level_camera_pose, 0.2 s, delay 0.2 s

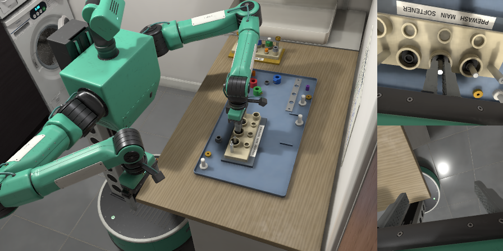R -237 916 623, 0 100 0, -50 0 -87, 110. L 71 1084 1008, 0 100 0, -37 0 -93, 8. Base. Camera 1161, -8 72 69, 99 12 0
R441729406500600500450500413110 L518771502500600500463500407008 B500500500

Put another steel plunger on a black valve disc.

L518772502500600500463500407000
